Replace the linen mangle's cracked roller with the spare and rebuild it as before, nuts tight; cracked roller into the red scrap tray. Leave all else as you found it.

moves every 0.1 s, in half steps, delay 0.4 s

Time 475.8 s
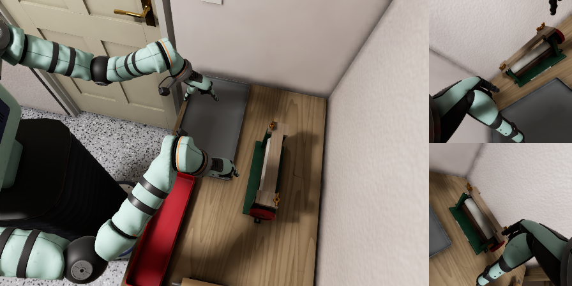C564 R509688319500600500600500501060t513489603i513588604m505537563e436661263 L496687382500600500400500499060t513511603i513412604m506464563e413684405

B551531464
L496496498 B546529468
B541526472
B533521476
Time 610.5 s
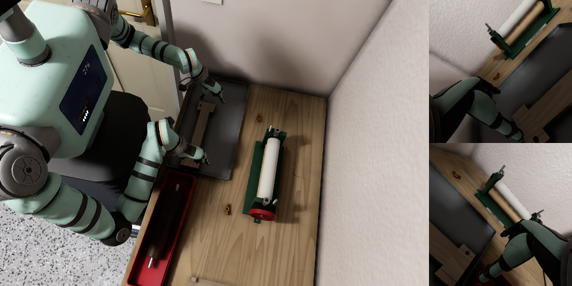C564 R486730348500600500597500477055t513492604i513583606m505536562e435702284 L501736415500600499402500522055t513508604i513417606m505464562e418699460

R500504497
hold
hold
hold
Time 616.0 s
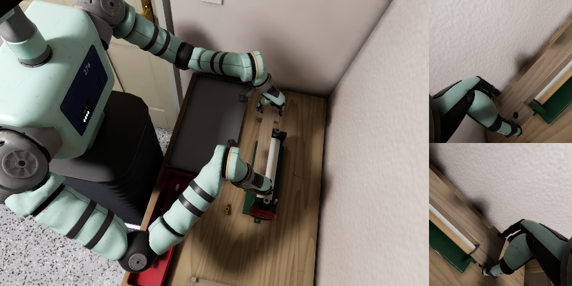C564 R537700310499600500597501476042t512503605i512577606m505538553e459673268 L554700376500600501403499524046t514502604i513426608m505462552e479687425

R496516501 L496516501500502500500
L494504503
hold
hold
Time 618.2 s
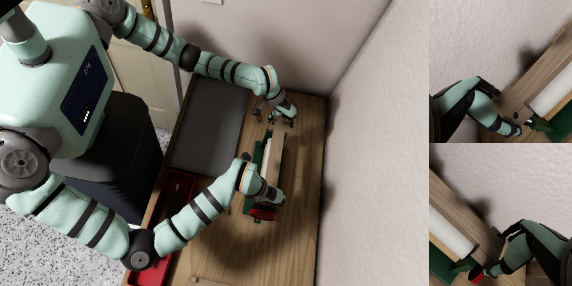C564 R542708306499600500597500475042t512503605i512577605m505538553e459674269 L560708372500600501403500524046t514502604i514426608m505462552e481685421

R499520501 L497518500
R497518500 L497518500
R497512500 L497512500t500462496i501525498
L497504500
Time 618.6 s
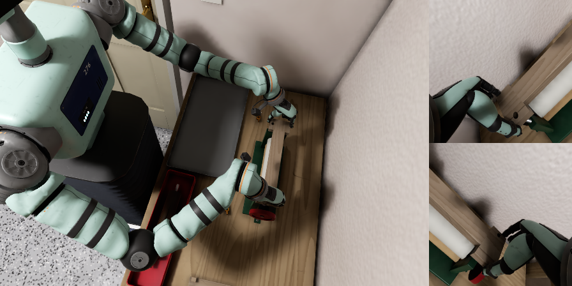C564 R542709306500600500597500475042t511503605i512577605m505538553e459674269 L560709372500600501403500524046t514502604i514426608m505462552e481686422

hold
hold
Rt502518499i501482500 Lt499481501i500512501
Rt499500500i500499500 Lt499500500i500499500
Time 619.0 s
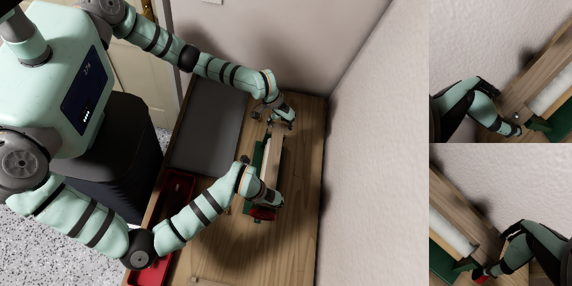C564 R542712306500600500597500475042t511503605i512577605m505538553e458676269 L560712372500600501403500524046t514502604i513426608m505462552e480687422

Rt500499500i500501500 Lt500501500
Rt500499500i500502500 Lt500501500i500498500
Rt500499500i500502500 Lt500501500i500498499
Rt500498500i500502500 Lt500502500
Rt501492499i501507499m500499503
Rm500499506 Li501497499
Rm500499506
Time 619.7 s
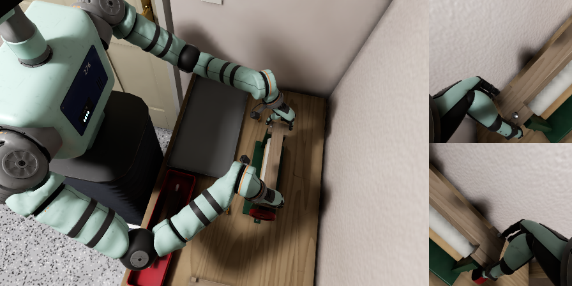C564 R543712306500600500597500475047t511500604i512580605m505538553e458676269 L560712372500600501403500525050t514506604i513424607m505462552e480687422

Rm500500505 Li501495499
Rm500500504 Lt500498500i500496499
Lt500504499i500492498m500501502
Lt499504499i499487496m500501506
Li499486496m500502506
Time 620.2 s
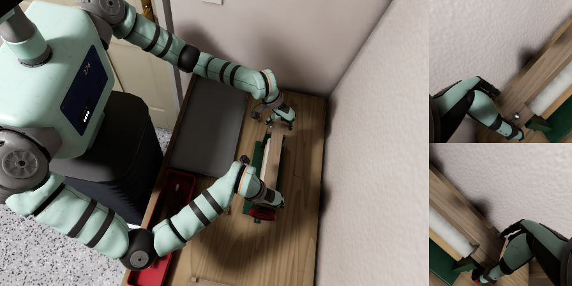C564 R543712306500600500597500475056t512492604i513587604m505536559e458676269 L560712372500600501403500525052t514507604i513425607m505462552e480686422

Li499491497m500501506
Li500496499m500500504
Lm500500503
hold
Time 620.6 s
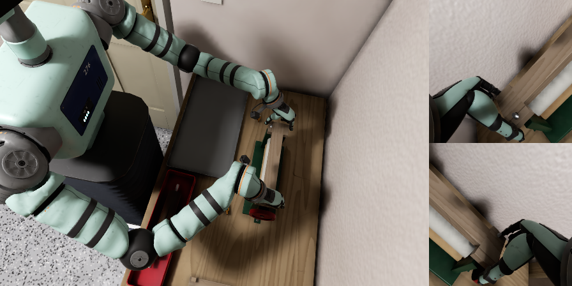C564 R543712306500600500597500475057t512492603i513587604m505536562e458676269 L560712372500600501403500525057t513510603i513418606m505463556e480686422

Lm500500501
hold
hold
hold
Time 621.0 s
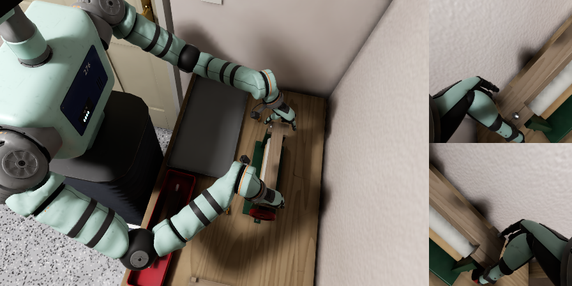C564 R543712306500600500597500475057t512492603i513587604m505536562e458676269 L560712372500600501403500525061t513511603i513411604m505464562e480686422

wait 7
R499478501 L497480500
R496460501 L499464501
R480458502500496500500 L496458507
R462464506500492500500t500507501i500494501e491496476 L491464514500498500500t500492502i500502501
R433472511500484500500t500512501i500488501e474504464 L488490531500496500500t500486501i500507501
R409482515500478500500t500515501i500486501 L483520546500496500500t500484501i500511501
R403506514500474500500t500513500i500488500 L479546556500492500500t500488500i500512500
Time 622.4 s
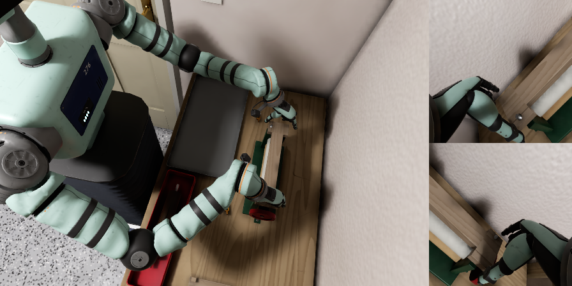C564 R542707306500600500597500475057t512492603i513587604m505536562e458675268 L560708373500600501403500525061t513511603i513411604m505464562e481685422

R412534515500474503500t500512500i500489500 L477564560500490500500t500489500
R439562511500478503500t500511500i500489500 L480572560500490500500t500488500i500508499
R466586505501484501500t501508499i501493499 L482576559500490500500t500493500i500511500
R484600501501492501500t500499500i500499500 L482578556500490500500i500511500
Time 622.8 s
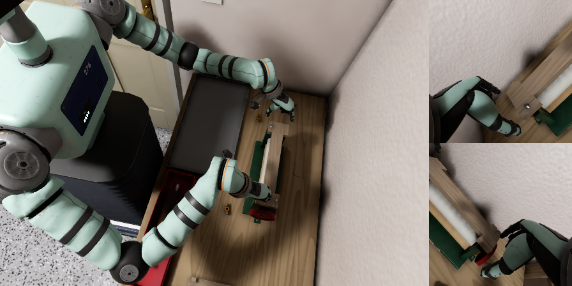C564 R529703308501600500599499486041t512502605i513576606m505536562e453676261 L558707379500600501403500523045t513498605i513419606m505464562e479687426

R494602500t500502500i500498500 L482578553501490499500t500498500i500505500
R497600500t501508499i501490499m500500499 L482574548501492499500t500498500i500503500
R497594503t500501500i500498500m500500501e487522518 L485564539500494500500t500497500i500504500
R497570500499500499500t500506499i500494499m500501500 L489548524t501487497i502515497m500500498
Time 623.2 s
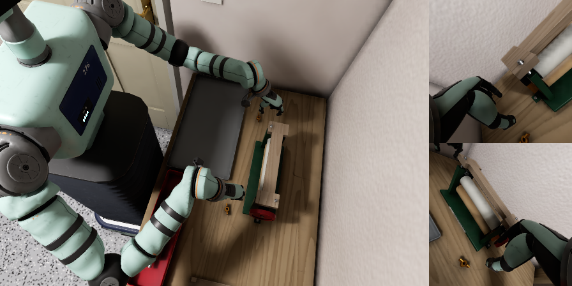C564 R515719310500600500600500503020t513517604i513562605m505536562e439685257 L553726394500600500401500514024t513485605i513434605m505464562e466695436

R497544500t499498500i499504500m500500501 L496534510t500496499i500504499m500500501
R497522500 L499516501t499502500i499496500m500500501
Rt500497501 Lt499506501
hold
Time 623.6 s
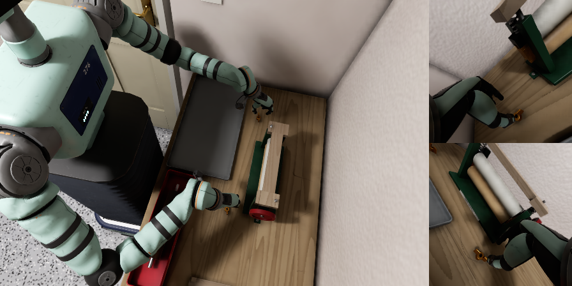C564 R515741311500600500600500504015t513519604i514558605m505536562e436690260 L549742404500600501400500509019t513483605i513440605m505464562e460698440

L497496500
R500498500 L497498500500498500500
R501508499 L499508501499494499500
R501518499 L497518503499492499500
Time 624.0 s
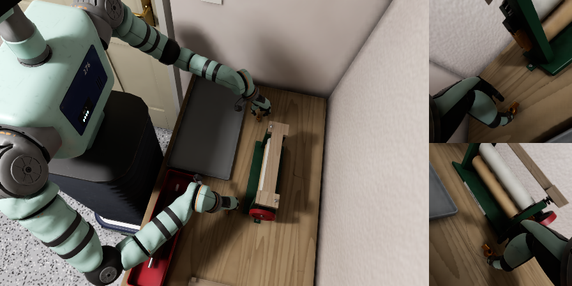C564 R515745310500600500600500504017t513518604i513560605m505536563e435691261 L549745404500600501400500509016t513481604i513440605m505464562e460698440

R499522499 L497522503500494500500
R499520499t500505500i500499501 L499520501t500498500i500501500
R499514499t500507500i500493501 L499514501t500495500i500507500
R499506501i500496500 L497508500i500509500
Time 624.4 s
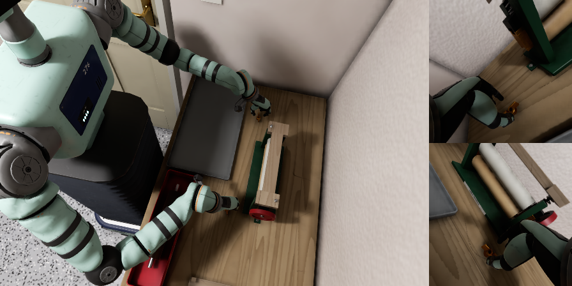C564 R515747310500600500600500504018t513518605i513561605m505536563e435692262 L549747404500600500400500506019t512482604i513439605m505464562e459699439

R497502500t500505500i500493500 Lt500496500i500503500
Rt500504499i500495499 Lt500497500i500504500
Rt501507498i501491498m500500498 Lt500497500
Rt500509497i501490497m500500497 L500498500t500497500i500504500
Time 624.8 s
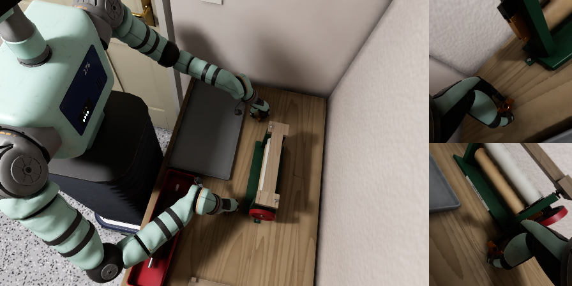C564 R515751310500600500600500504012t513522605i513558606m505536563e435693263 L549752405500600500400500504014t513480604i513442605m505464562e459699438

Rt501513496i502487496 Lt500496500i500504500
Rm500500497 Lt500501500i500501500
Lt501496499i501504499m500500499
Rm500500497 Lt501491497i502509497m500500497
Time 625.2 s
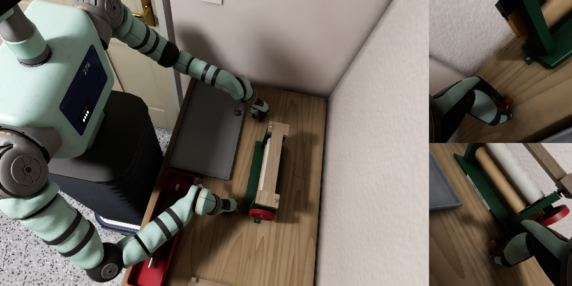C564 R515752310500600500600500504006t513526604i513553605m505536562e435693263 L549752405500600500400500504009t513476604i513447605m506464562e459699438

Lt501487496i502512496
Lm500500497
Rm500500497 L497496500t501488497i502512496m500500497
hold
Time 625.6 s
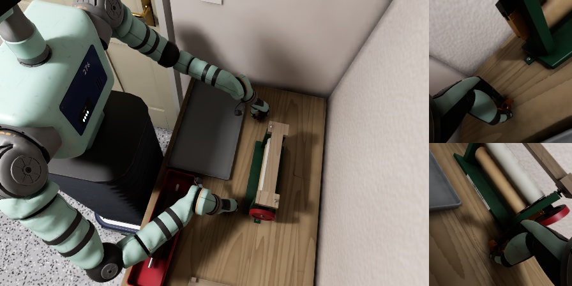C564 R515752310500600500600500504004t513527604i513552605m505536558e435693263 L549752405500600500400500504007t513476604i513449605m506464562e460699438

Lm500500497
hold
R499494501m500501499 L497494500
R499480501 L497482500m500500498
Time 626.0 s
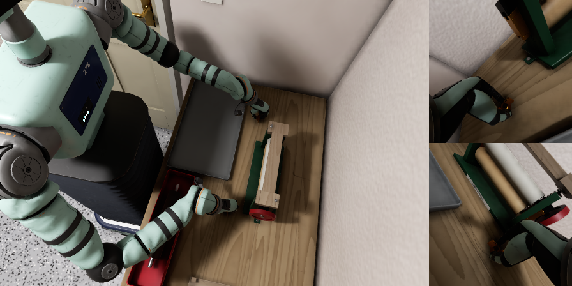C564 R515752310500600500600500504004t513527604i513552605m505537555e435693263 L549752405500600500400500504005t513474604i514450605m506463558e459699438

R499460499 L499466499499498499500
R499434499 L500444497e507494510
R499414501 L499424493t502488496m500499498
R500402500e518472478 L498414483500498500500
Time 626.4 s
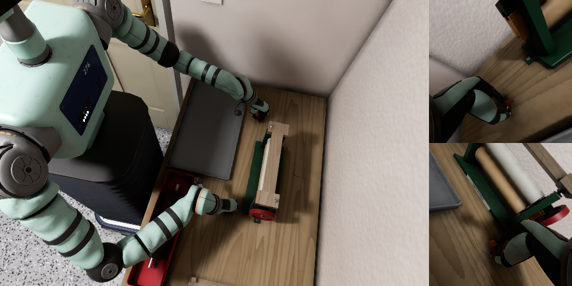C564 R515752310500600500600500504004t513527604i513552605m505537554e435693263 L549752405500600500400500504005t513474604i514450605m506463556e459699438

R504398499e525466479 L501412475
R518400499e536466488 L501412463501498501500
R533406497e544462497 L501414458501498501500
R548412496501502501500 L501418452500498500500
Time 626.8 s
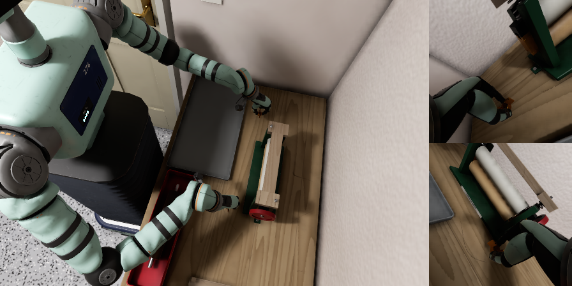C564 R515738310500600500600500504005t513527604i513552605m505538553e436690260 L549741404501600500400501503005t513474604i514450605m506463554e460698440

R561418494 L503424445500498500500
R569426495 L503430439500496500500
R577436493 L502432435
R581452492 L502442432500498500500
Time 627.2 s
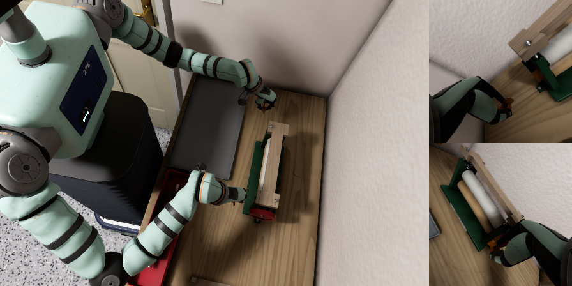C564 R519717310500600500600500504005t513527604i513552605m505538553e443682257 L550722396500600500400500501005t513474604i514449605m506462553e465697435

R577472493 L500458434
R558500497500502497500 L500484450
R535526497 L499506470e513490496
R516534499 L498518486e508496512
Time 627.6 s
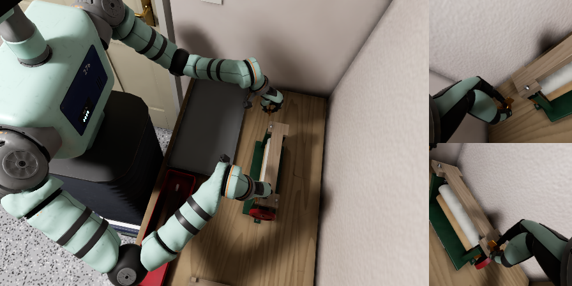C564 R535701309499600500600501503005t513527604i513552605m505538553e456672261 L551706383500600500400500499005t513474604i514449605m506462553e472694422

R501530501 L497522497e501502510
R497516500 L497514503e497500506
Le500498503
L497496500
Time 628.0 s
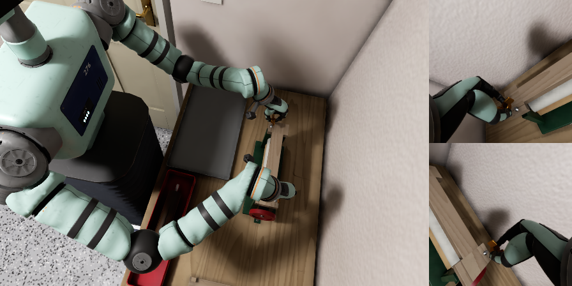C564 R549701307499600500600501502005t513527604i513552605m505538553e463668268 L552702372500600500400500498005t513474604i514449605m506462553e476690415

hold
R497498500
R496502501 L499500501
R496504501 L499504501
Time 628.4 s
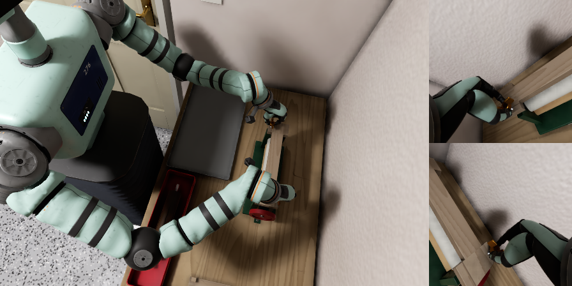C564 R550706307500600500600500502005t513527604i513552605m505538553e462670269 L551706371500600500400500498005t513474604i514449605m506462553e476691416

R496504501 L499504501
R496504501500504500500 L499502501500502500500
R497502500500522500500 L497500503500522500500
R497498500500546500500 L497498503500546500500
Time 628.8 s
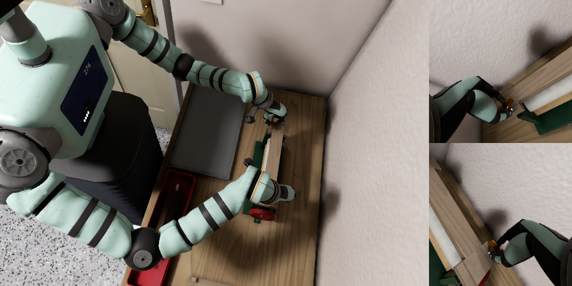C564 R549706307500600500600500502005t513527604i513552605m505538553e462670269 L552706371500600500400500499005t513474604i514449605m506462553e476691416

R497496503500572500500 L499498501500572500500t503489496
R497496503500590500500 L496496501499590501500
R496496501497590500500 L496496501497590500500
R496496501497580500500 L497494500497580500500t501490497
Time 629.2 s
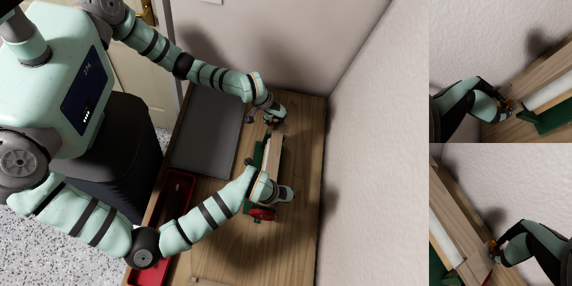C564 R549708307500600500600500494005t513527604i513552605m505538553e462671270 L552708371500600500400500506005t513473604i514449605m506462553e476691418

R496492501499548499500 L497490500500548500500
R497486500t503512496m500500499 L496486498500516500500
R496486498 L496486498
hold
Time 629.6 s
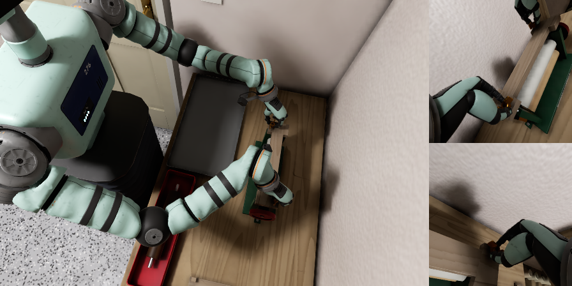C564 R549708307500600501578500437005t512527604i513552605m505538553e466673284 L552708372500600500422500562005t515472603i514448605m506462553e479686430

hold
R496494501500500500500t502510497i501491497 L494494500t500492498i501510497
R496498501t501503499i501497499 L494498500t500497499i500504499
Rt500499500i500501500 Lt500501500i500499500
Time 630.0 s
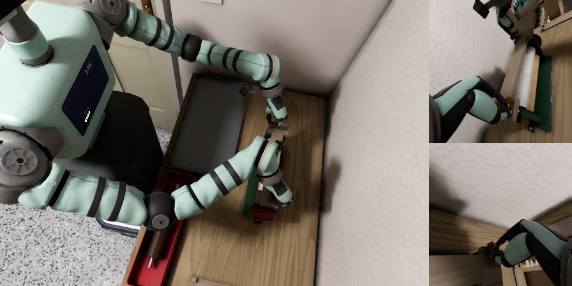C564 R549707307500600500563500422005t512527604i513551605m505538552e468672290 L552707371500600500437500578005t516473604i514449605m506462553e481683431

R496494501t500498500i500501500 L496494501i500499500
R497492500t500498500i500501500 L497492500t500502500i500499500
R499492501t500497500i500501500 L499492501t500503500i500499500
R507492507500494500500t500494500i500505500m500500502 L506492506500494500500t500506500i501494499m500500502
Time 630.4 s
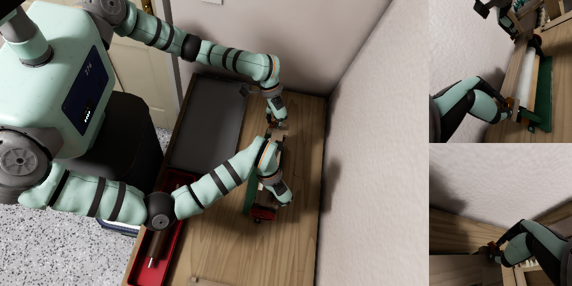C564 R549707307500600500563500422005t512527604i513552605m505538552e468672290 L552707371500600500437500577006t515473604i514448606m506462553e481684431

R515492519500488500500t500490500i500510500m500500505 L514492515500488500500t499511500i500489499m500501505
R509494533499482501500m500498506e511480509 L511494529500484500500t498508500m500502506
R496496540500478500500m500499506 L499496540500480500500t498506500i499495500m500501506
R478496535501476499500m500500505 L481496538500476500500m500500505
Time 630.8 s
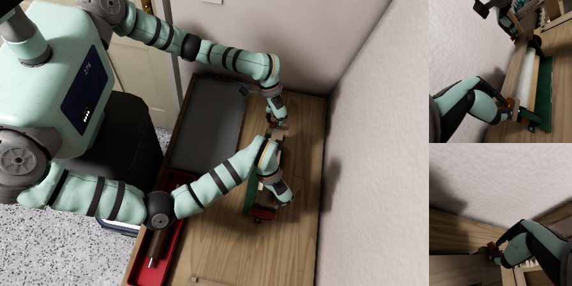C564 R550706308500600500564500423010t512524604i513555606m505538552e469671291 L552706372500600500436500577010t515476604i514445606m506462553e482683431

R463496525500474500500 L464496526500474500500
R459496503500474500500 L460496505500472500500
R464498485500476500500m500500501 L465496486500474500500
R479500484501484501500 L481496485500486500500
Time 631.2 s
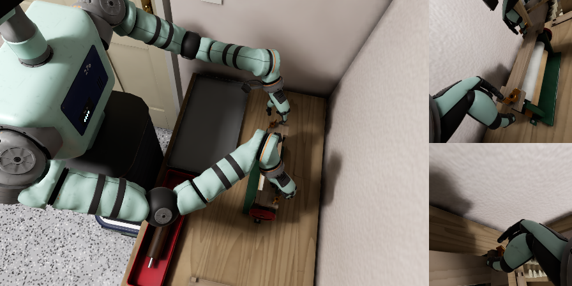C564 R552706314500600500573500431022t512515604i513564606m505536559e470669292 L554706378500600500428500569023t514485604i513435605m506464559e480683434

hold
L499498499
L499498501500500500500
hold
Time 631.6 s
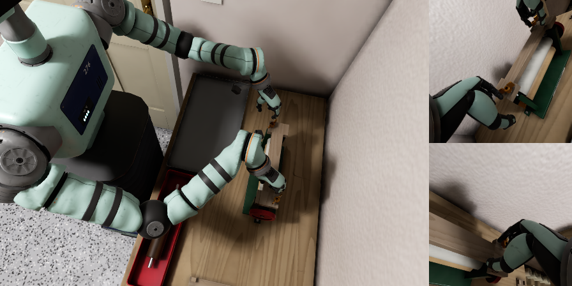C564 R544706316501600499585499447023t512514604i513564606m505537562e464676284 L547706380500600499415501553024t513486604i513435605m506464562e475688437

hold
R494496497
hold
hold
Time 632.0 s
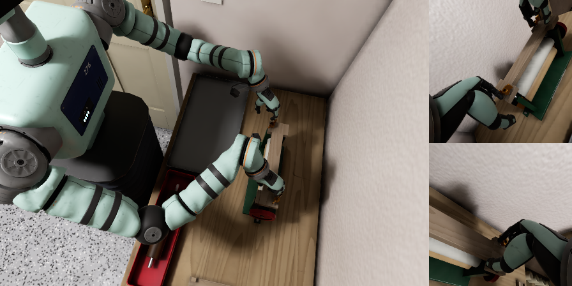C564 R544706316500600500586500449024t512514604i513564606m505536562e464676283 L546706379500600499414500551024t513486604i513435605m506464562e475688437

R497496500
hold
hold
R514498495500498500500 L513500493501498501500
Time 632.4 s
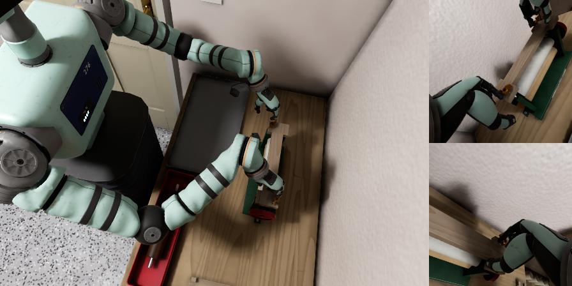C564 R543706315500600500586500449024t512514604i513564606m505537562e464676283 L546706379500600499414500551024t513486604i513435605m506464562e475688437

R531500487500496500500 L529502484501496501500
R525500471500496500500 L523500469501496499500
R510500458501496499500 L507500458501496499500
R487500457501496499500 L484498457500494500500i499498500
R468498464499496499500i499502500e477512458 L465496467
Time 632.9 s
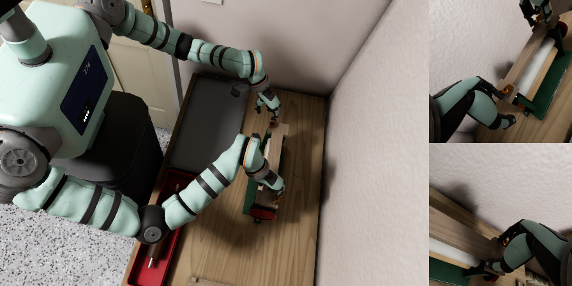C564 R544706315500600500586500449024t512514604i513564606m505537562e464675283 L547706379499600499414500551024t513486604i513436605m506464562e476688436

R455496482500496500500e475516465 L455496488499496499500
R452496504500496500500e476520481 L453496509500496500500
R464496526500496500500 L465496527500496500500i501501500
R481498541500496500500 L483498541500496500500
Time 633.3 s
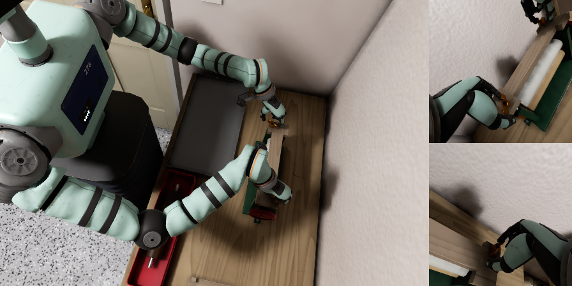C564 R546707307500600500588500453023t512514604i514563605m505537562e462675276 L549707370499600500412499547024t513486604i512436605m506464562e477688429

R503498544500496500500 L507498543500496500500i501503500
R523498536499494501500i500497499 L526498533500494500500
R536498518 L538498517501494501500i500503500
R541498497500496500500 L543498495501496501500
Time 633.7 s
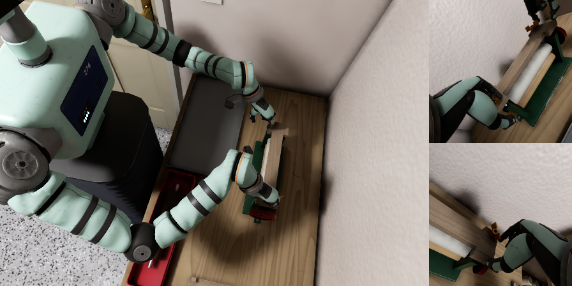C564 R538706309501600500590500456025t512514604i512567606m505537562e459678275 L541707373500600499410500544026t513486604i512433605m506464562e472691434

R535498475501494499500i501500500 L532500473500496500500
R519498459 L517498457501496499500i499498500
R494498453500496500500i501501501 L493496455501496499500
R474496458500494500500 L471496461499494499500i500497500
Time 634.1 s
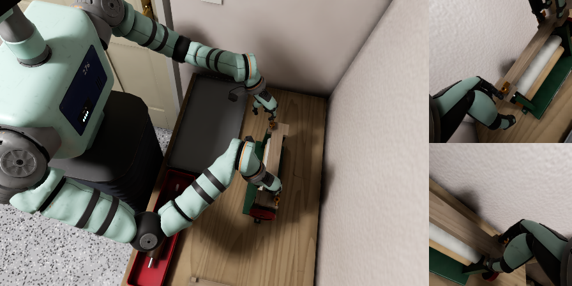C564 R543707315500600499591500458023t512514604i512564605m505537562e463676280 L546707379500600500409500541024t513486604i513437605m506464562e474689435

R460496475i500502501 L457494478499494499500
R452496496500496500500i499502500e475514471 L452496499500496500500
R459496517500496500500 L461498520500496500500
R472498535500496500500i499499500 L475498538500496500500
